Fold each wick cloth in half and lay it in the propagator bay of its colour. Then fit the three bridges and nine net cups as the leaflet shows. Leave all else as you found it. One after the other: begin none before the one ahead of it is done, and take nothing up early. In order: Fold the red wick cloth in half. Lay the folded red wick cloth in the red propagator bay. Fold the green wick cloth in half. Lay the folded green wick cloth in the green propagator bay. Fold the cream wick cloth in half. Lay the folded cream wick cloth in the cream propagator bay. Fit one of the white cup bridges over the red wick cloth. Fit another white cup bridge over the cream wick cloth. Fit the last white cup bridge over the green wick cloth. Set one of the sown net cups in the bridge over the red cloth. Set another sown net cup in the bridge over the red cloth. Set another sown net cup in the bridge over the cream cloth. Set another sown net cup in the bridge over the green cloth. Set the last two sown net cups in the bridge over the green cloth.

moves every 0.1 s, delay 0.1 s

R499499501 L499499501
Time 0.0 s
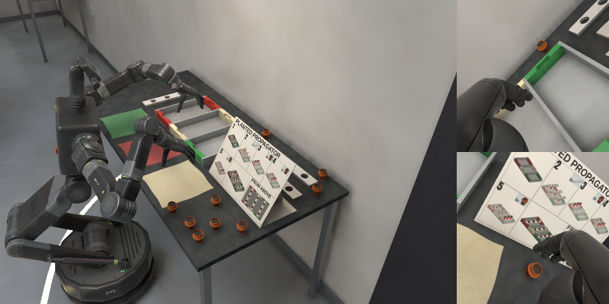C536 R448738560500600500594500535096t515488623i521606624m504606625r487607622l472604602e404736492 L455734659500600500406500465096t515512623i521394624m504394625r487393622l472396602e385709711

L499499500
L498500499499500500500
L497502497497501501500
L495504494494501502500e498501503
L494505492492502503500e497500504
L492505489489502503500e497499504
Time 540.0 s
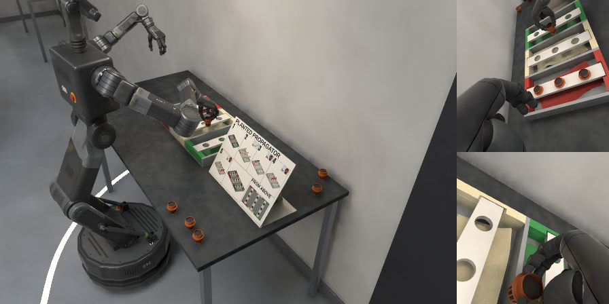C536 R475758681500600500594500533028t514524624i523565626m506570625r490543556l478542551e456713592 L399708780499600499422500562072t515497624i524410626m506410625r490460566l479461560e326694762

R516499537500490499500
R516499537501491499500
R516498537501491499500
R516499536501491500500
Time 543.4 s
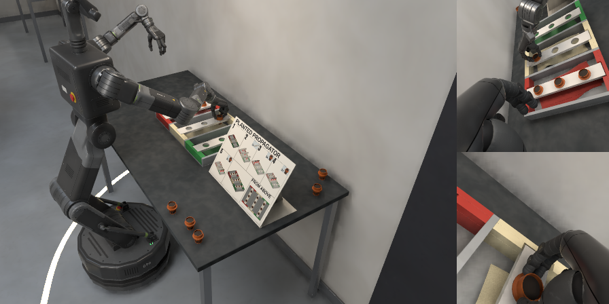C536 R489775711501600500584500554028t514524624i523565626m506570625r490543556l478542551e451715620 L399708780500600499422500562072t515497624i524410626m506410625r490460566l479461560e326694762

hold
hold
R499499498
hold
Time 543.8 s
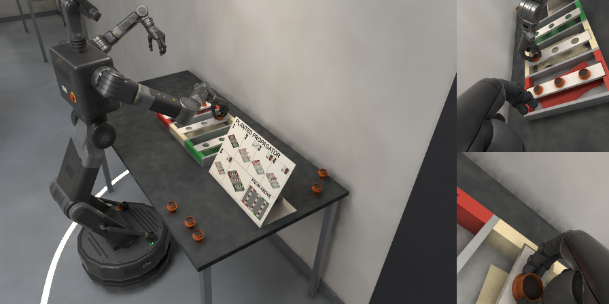C536 R489774711500600500584500554028t514524624i523565626m506570625r490543556l478542551e451715621 L399708780500600499422500562072t515497624i524410626m506410625r490460566l479461560e326694762

Rt501505499i500499499m500496498
Rt500501500i500499500m500499500
Rt500499500i500501500m500501500
Rt500498500i500502500m500502500
Rt500498500i500503500m500503500
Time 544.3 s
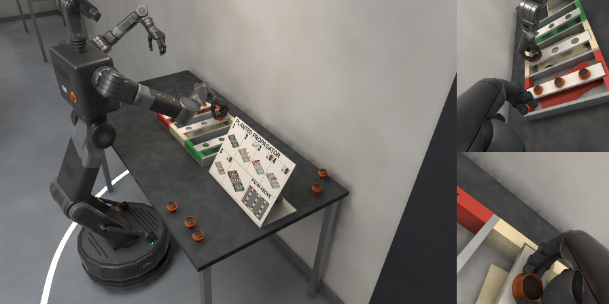C536 R489774711500600500584500554029t514523624i524565626m506570625r490543556l478542551e451715620 L399708780500600499422500562072t515497624i524410626m506410625r490460566l479461560e326694762

Rt500497500i500503500m500503500
Rt500494500i500509500m500507500r500499502l500499501
Rt501491500i500513500m500509500r500498504l501497503
Rt501493500i500511500m500506500r500499503l501498505
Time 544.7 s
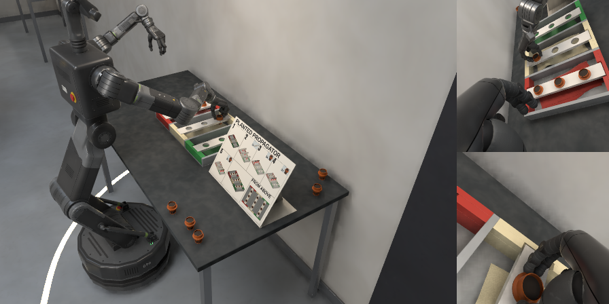C536 R489775711500600500584500554037t513520624i524570626m506574625r490543557l478542551e451715620 L399708780500600499422500562072t515497624i524410626m506410625r490460566l479461560e326694762

Rt501496500i500506500r500499506
Rl500500502
Rr500499505l500501503
hold
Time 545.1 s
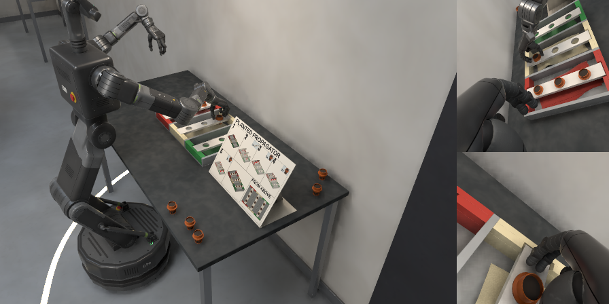C536 R489775711500600500584500554052t514513624i524580626m506580625r490541563l479539556e451715620 L399708780500600499422500562072t515497624i524410626m506410625r490460566l479461560e325694762

Rl500500503
Rr500500501
hold
hold
Rl501500501
hold
R500499498
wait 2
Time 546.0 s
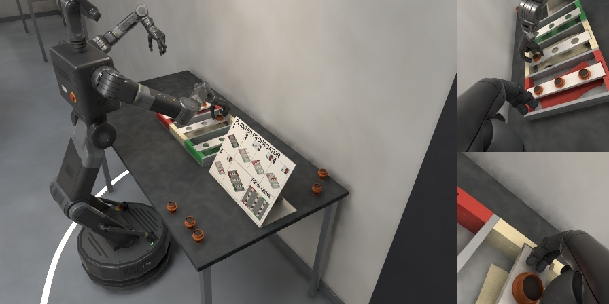C536 R489775711500600500584500554052t515513624i524581626m506580625r490540566l479539560e451715620 L399708780500600499422500562072t515497624i524410626m506410625r490460566l479461560e325694762

hold
R500490498
R499480498
R499470496
R497468491500501500500
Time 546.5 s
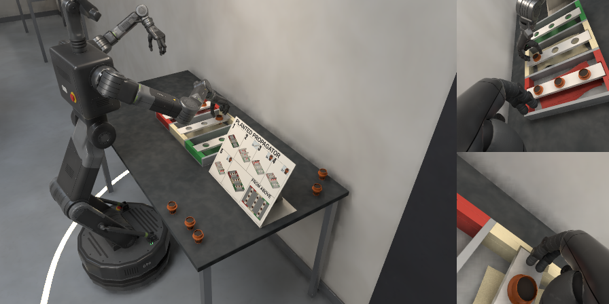C536 R488770711500600500584500554052t515513624i524581626m506580625r490540566l479539560e452714619 L399708780500600499422500562072t515497624i524410626m506410625r490460566l479461560e325694762

R491474478500504500500
R485485465500507500500
R481495456500509500500e505503463
R480497452500509501500
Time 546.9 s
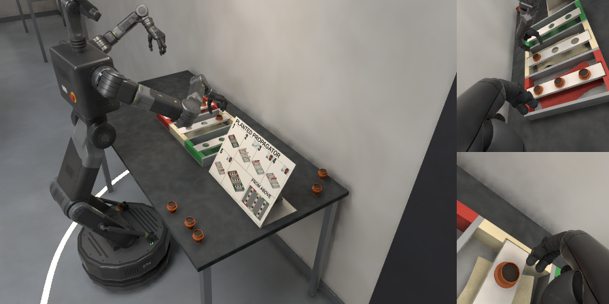C536 R485761702501600500588499548052t515513624i524581626m506580625r490540566l479539560e455713612 L399708780500600499422500562072t515497624i524410626m506410625r490460566l479461560e325694762

R479498452500509501500
R479498452499509501500
R479499452499510501500
R479498452499510500500
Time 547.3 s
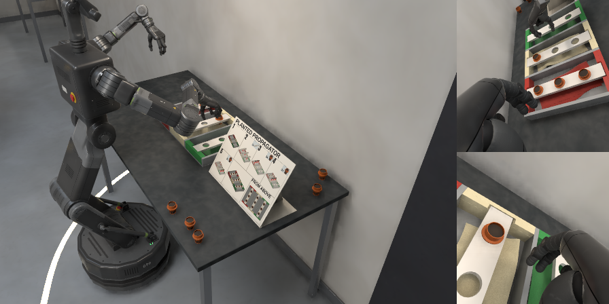C536 R476761683500600500593500537052t515513624i524581626m506580625r490540566l479539560e456714596 L399708780500600499422500562072t515497624i524410626m506410625r490460566l479461560e326694762

R479498452500509500500e496496463
R479498452500509501500e496494464
R480499452500509501500e495492464
R480499452499509501500
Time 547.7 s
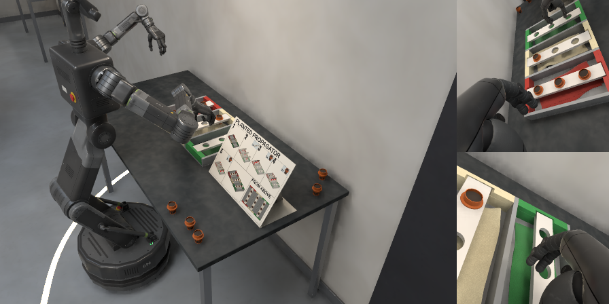C536 R468760665500600501597500525052t515513624i524581626m506580625r490540566l479539560e454713581 L399708780500600499422500562072t515497624i524410626m506410625r490460566l479461560e326694762

R482498452499509500500
R484499451499510500500
R487499450500510500500
R489499450500510501500
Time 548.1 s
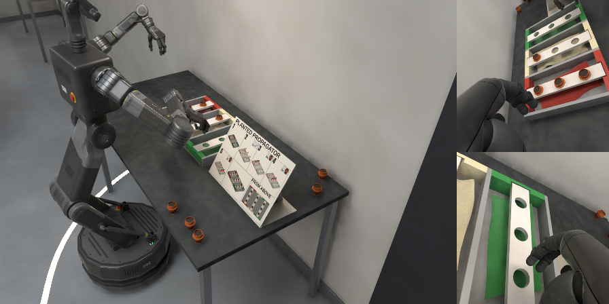C536 R462759646501600500599499512052t515513624i524581626m506580625r490540566l479539560e451709566 L399708780500600499422500562072t515497624i524410626m506410625r490460566l479461560e326694762

R492500450500510501500
R493500450499510501500
R495500450499510500500
R496500450500509500500
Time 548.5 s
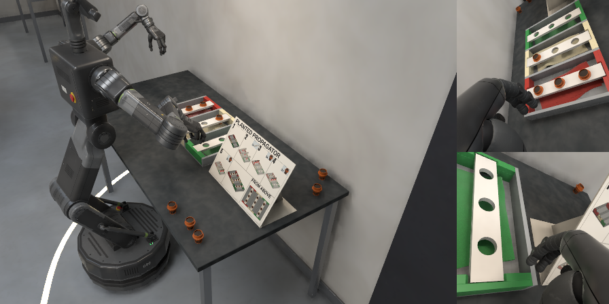C536 R459759626500600500600500498052t515513624i524581626m506580625r490540566l479539560e446699551 L400708780499600499422500562072t515497624i524410626m506410625r490460566l479461560e326694762

R497500449500510500500
R498500449500510500500
R498500450500510500500
R498500449499510500500
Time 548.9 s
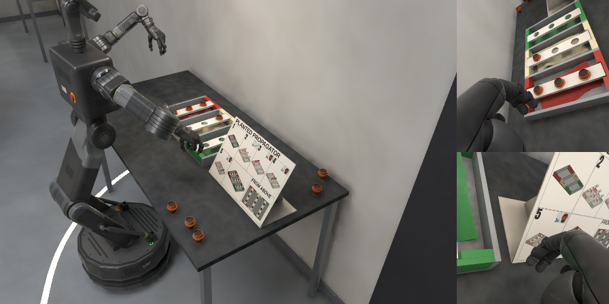C536 R458760606500600501599500485052t515513624i524581626m506580625r490540566l479539560e441681539 L400708780500600500422500562072t515497624i524410626m506410625r490460566l479461560e326694762

R497500449499510500500
R497500449500510500500
R495501449500510501500e484459495
R492501450500510501500
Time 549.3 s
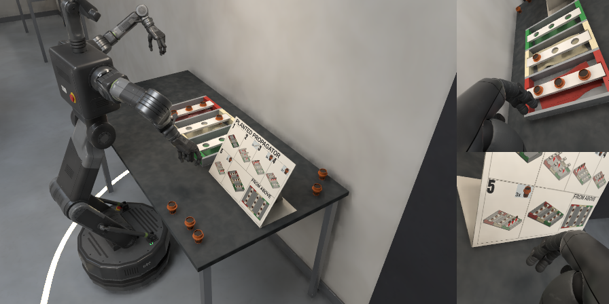C536 R457760586500600500596500472052t515513624i524581626m506580625r490540566l479539560e436661535 L399708780499600500422500562072t515497624i524410626m506410625r490460566l479461560e326694762

R488502451500510500500
R485503452499510500500
R483504453499510500500
R481504453500509500500
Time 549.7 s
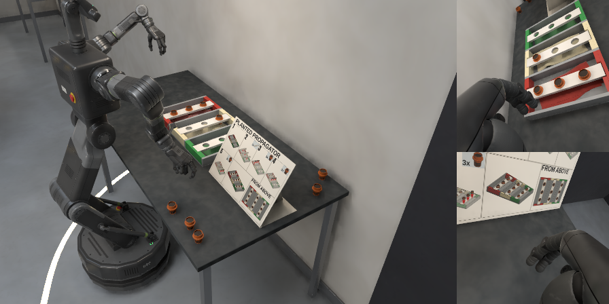C536 R452762567500600500591500459052t515513624i524581626m506580625r490540566l479539560e431649535 L399708780500600500422500562072t515497624i524410626m506410625r490460566l479461560e326694762

R481504454500509500500
R481505455500509500500
R483509460499508500500e493500495
R486514467499506500500e491509490
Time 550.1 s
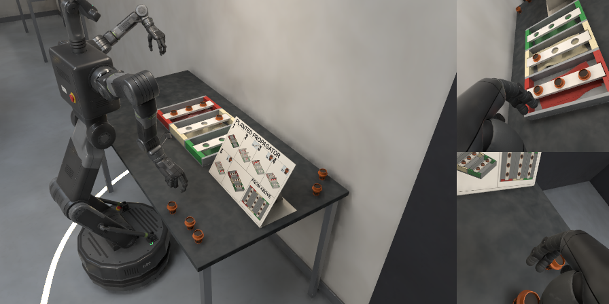C536 R445764549500600501585500448052t515513624i524581626m506580625r490540566l479539560e428644535 L399708780500600500422500562072t515497624i524410626m506410625r490460566l479461560e326694762

R490518477e494516489
R494518486e500517493
R497512494
hold
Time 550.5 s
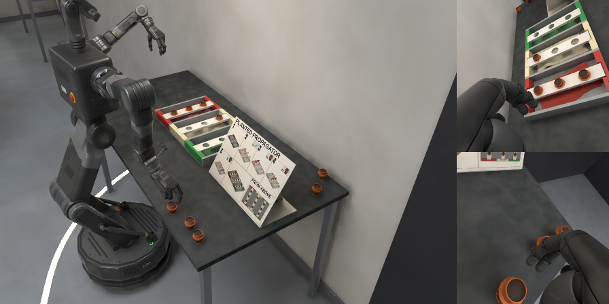C536 R442771540500600500583500445052t515513624i524581626m506580625r490540566l479539560e426649531 L399708780500600500422500562072t515497624i524410626m506410625r490460566l479461560e326694762

hold
hold
hold
hold
hold
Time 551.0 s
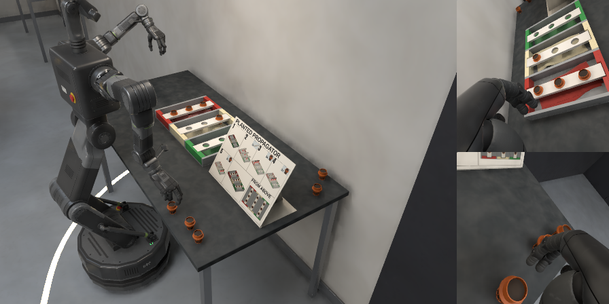C536 R442771540500600500583500445052t515513624i524581626m506580625r490540566l479539560e426650531 L399708780500600500422500562072t515497624i524410626m506410625r490460566l479461560e326694762

R499500502
hold
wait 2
R501501500
R501504500
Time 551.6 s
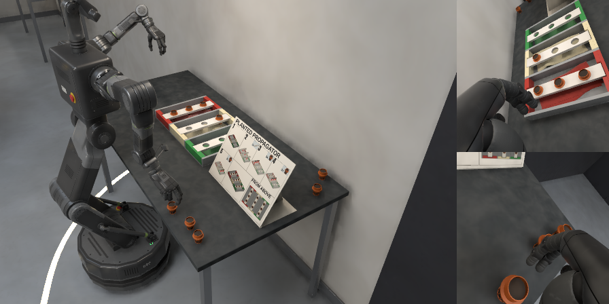C536 R441772540500600500583500445052t515513624i524581626m506580625r490540566l479539560e426651531 L399708780500600500422500562072t515497624i524410626m506410625r490460566l479461560e326694762

R501508501
R501511501
R501513501
R501512500
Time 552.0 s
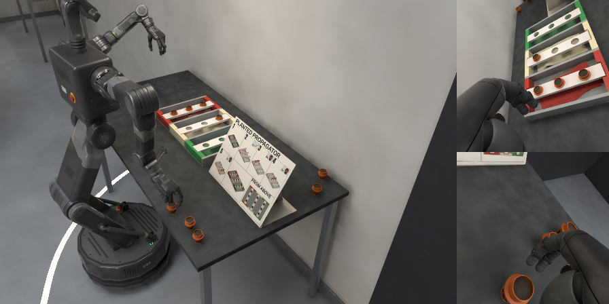C536 R442775540500600500583500445052t515513624i524581626m506580625r490540566l479539560e428654531 L399708780500600500422500562072t515497624i524410626m506410625r490460566l479461560e326694762

R500510500
R500507500500501500500
hold
hold
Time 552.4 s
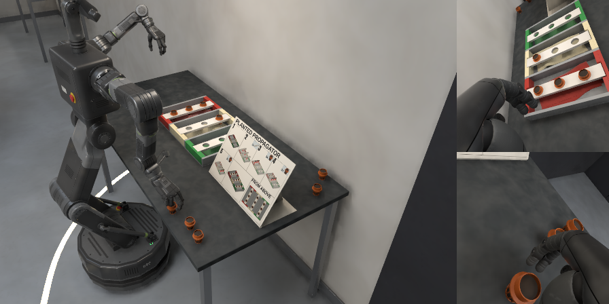C536 R442779540500600500583500444052t515513624i524581626m506580625r490540566l479539560e430658531 L399708780500600500422500562072t515497624i524410626m506410625r490460566l479461560e326694762

hold
Rt500503500i500497500m500497500
Rt500505500i500495500m500495500
Ri500495500
Rt500505500i500494500m500495500
Rt500504500i500494500m500495500
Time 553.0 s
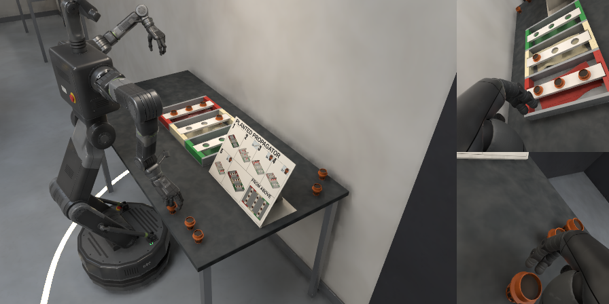C536 R442779540500600500583500444044t515517624i524576626m506576625r490540566l479539560e430659531 L399708780500600500422500562072t515497624i524410626m506410625r490460566l479461560e326694762

Rt500504500i500494500m500495500
Rt500504500i500494500m500495500
Rt500504500i500494500m500495500
Rt500504500i500494500m500495500
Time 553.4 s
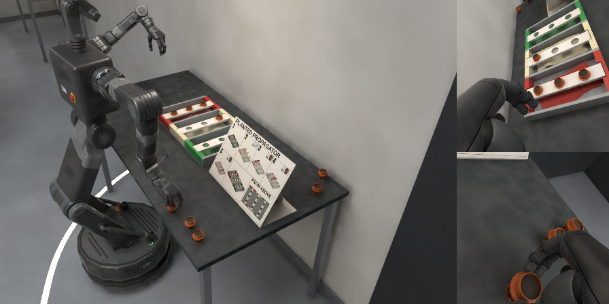C536 R442779540500600500583500444033t515521624i524569626m506570625r490540566l479539560e430659531 L399708780500600500422500562072t515497624i524410626m506410625r490460566l479461560e326694762

Rt500500499i500494500m501500500
Rt500502499i500498499m500499499
Rt501507499i500497499m500497499r500500499l500500499
Rt501510499i499497499m500496499r500500497l500500497
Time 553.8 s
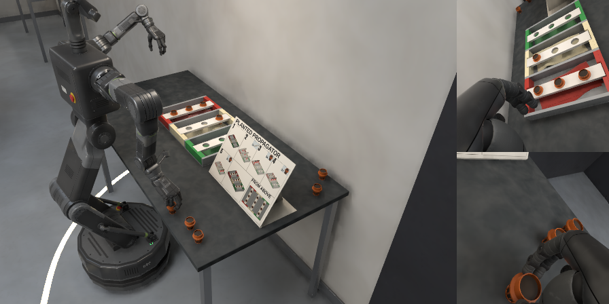C536 R442779540500600500583500444031t515521624i524565626m506568625r490540566l479539560e430659531 L399708780500600500422500562072t515497624i524410626m506410625r490460566l479461560e326694762

Rt501508499m500497499
Rm500496499r500500497
Rr500500497l501501498
Rl501501498
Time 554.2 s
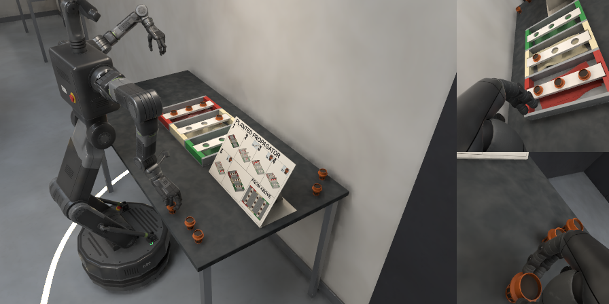C536 R442779540500600500583500444029t515523624i524565626m506569626r490540562l479540556e430659531 L399708780500600500422500562072t515497624i524410626m506410625r490460566l479461560e326694762

hold
Rr500501498l500500498
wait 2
R499492500
R499484500r500501499
R500474500
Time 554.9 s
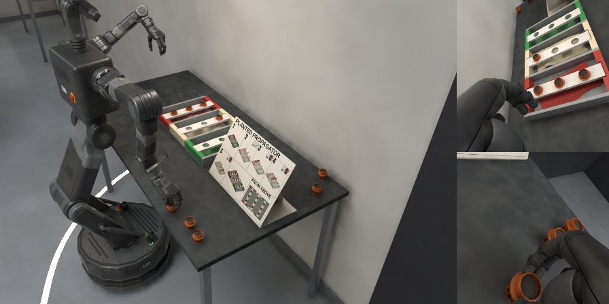C536 R442779540500600500583500444029t515523624i524565626m506569626r490541560l478540554e430658531 L399708780500600500422500562072t515497624i524410626m506410625r490460566l479461560e326694762

R500467502e479466497
R502466506500499500500e476466497
R504470512501498500500e479472499
R508480523501495500500
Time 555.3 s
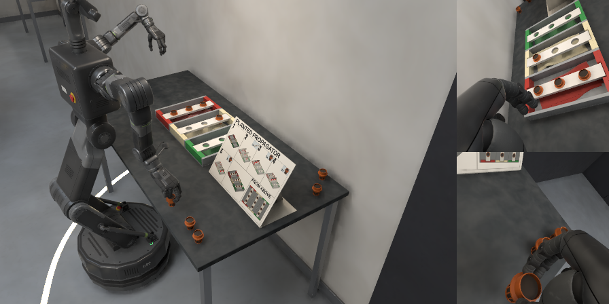C536 R442767541500600500583500444029t515523624i524566626m506569626r490542559l479540554e423646530 L399708780499600500422500562072t515497624i524410626m506410625r490460566l479461560e326694762

R512488532500493500500
R515494538500493500500
R516497539500493500500
R516497540500492500500
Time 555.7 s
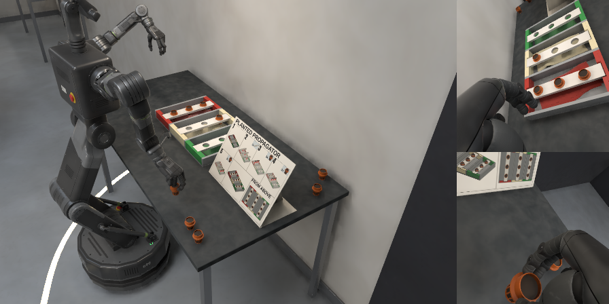C536 R447762552500600500587500451029t515523624i524566626m506569626r490542559l479540554e422643531 L399708780500600500422500562072t515497624i524410626m506410625r490460566l479461560e326694762

R515497540500492500500
R514497540500492500500
R513497541501492500500
R511497541501492500500
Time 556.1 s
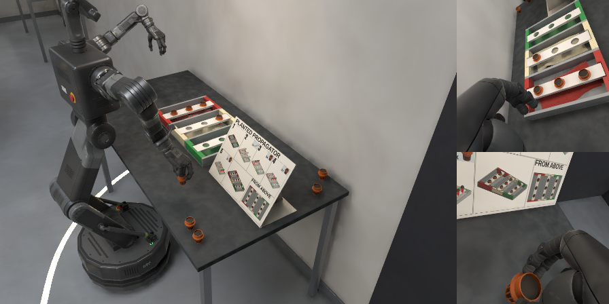C536 R453761568500600500592500460029t515523624i524566626m506569626r490542559l479540554e426650531 L399708780499600500422500562072t515497624i524410626m506410625r490460566l479461560e326694762

R509497541500492499500
R507498542500492499500
R505498542500492500500
R503498542500492500500
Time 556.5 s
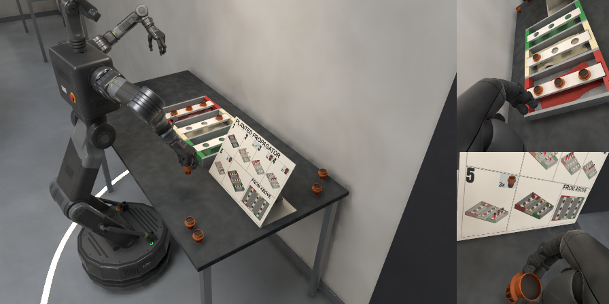C536 R457760584500600500596500471029t515523624i524566626m506569626r490542559l479540554e432660532 L399708780499600500422500562072t515497624i524410626m506410625r490460566l479461560e326694762

R502497543500492500500
R501498543500492500500
R500498543500492500500
R500498543500491499500
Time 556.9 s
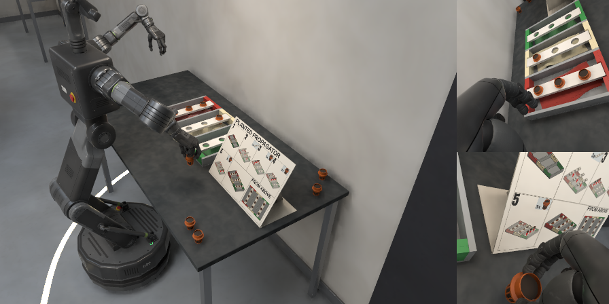C536 R458760601500600500598500481029t515523624i524566626m506569626r490542559l479540554e439673536 L399708780499600500422500562072t515497624i524410626m506410625r490460566l479461560e326694762

R501497543501491499500
R501497542501492500500
R501498542500492500500t500506499m500495498
R500498543500491500500
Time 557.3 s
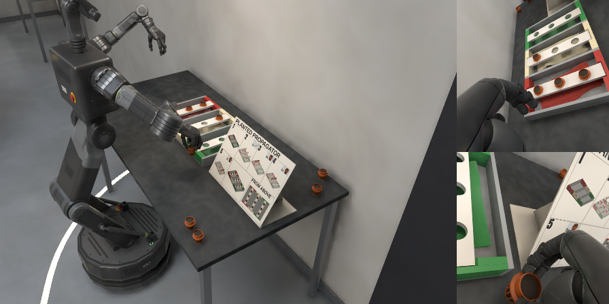C536 R458759617500600501600500493029t515523624i524566626m506569626r490542559l479540554e445687544 L400708780499600500422500562072t515497624i524410626m506410625r490460566l479461560e326694762

R501498543500491500500
R501498542500492500500
R502498542501492499500
R503498542501491499500
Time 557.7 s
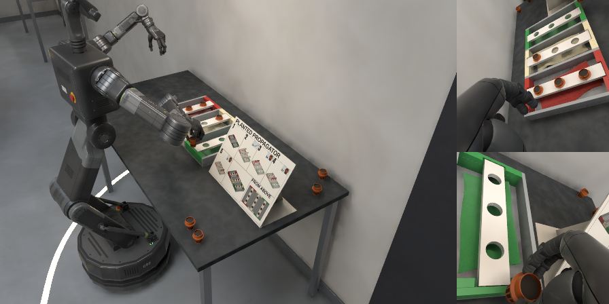C536 R459759634499600500600501505029t515522624i524565626m506568626r490542559l479540554e450699556 L400708780499600500422500562072t515497624i524410626m506410625r490460566l479461560e326694762

R503498542500490500500
R504498541500490500500
R504498541501489500500
R505498541501489499500
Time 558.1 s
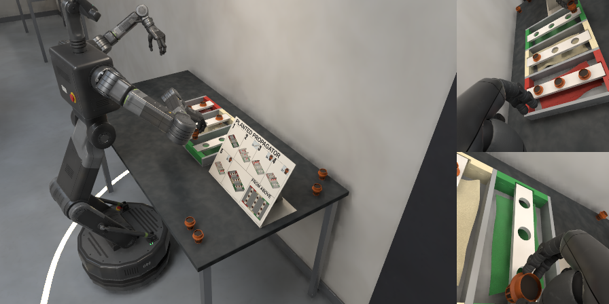C536 R461758651500600500598500517029t515522624i524565626m506568626r490542559l479540554e454706569 L400708780499600500422500562072t515497624i524410626m506410625r490460566l479461560e326694762

R506498541500489499500t500507499m500495498l500501499
R506499541500489500500t500508499r500501499
R507499541501489500500m500494498e506501531
R507498541501489500500t501509499i500496499r500501498l500500499
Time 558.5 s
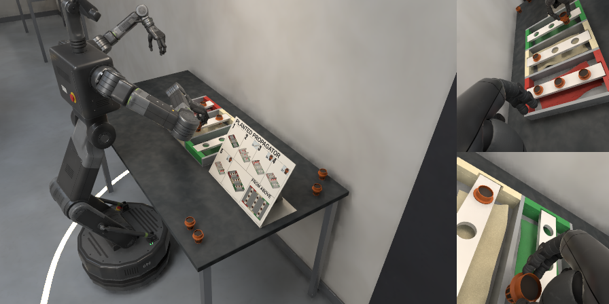C536 R463758668500600500595500532029t514522624i524565626m506568625r490542559l478541553e456710582 L399708780499600500422500562072t515497624i524410626m506410625r490460566l479461560e326694762

R507498540501489499500t501509498
R506499541501489500500l500500499
R506500540501490500500r499500499l500501499
R506504535500492500500
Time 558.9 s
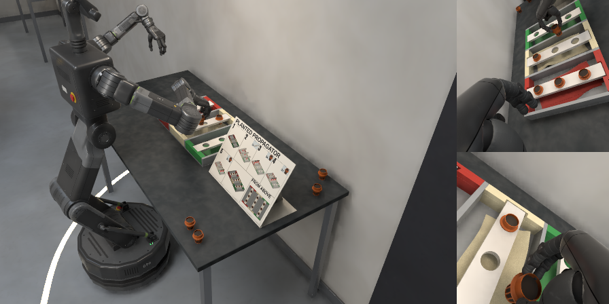C536 R466758685500600500589500546028t514523624i524565626m506567625r490543557l478541552e458710594 L399708780499600500422500562072t515497624i524410626m506410625r490460566l479461560e326694762

R504510528500494499500
R503514519
R502513512
R501509505501500500500
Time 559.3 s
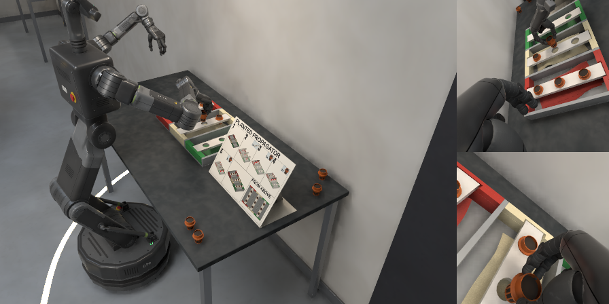C536 R468762697500600500584500554027t514523624i524565626m506567625r489543556l478542551e457712604 L399708780500600499422500562072t515497624i524410626m506410625r490460566l479461560e326694762

R500503501
hold
hold
hold
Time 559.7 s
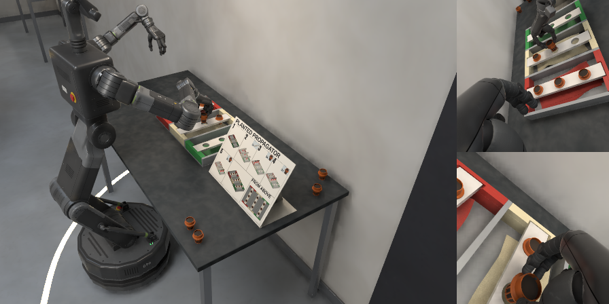C536 R468764699500600500584500554027t514523624i524565626m506567625r489543556l478542551e456713605 L399708780500600499422500562072t515497624i524410626m506410625r490460566l479461560e326694762

hold
R500499497
hold
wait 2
Rt502508498i499495498
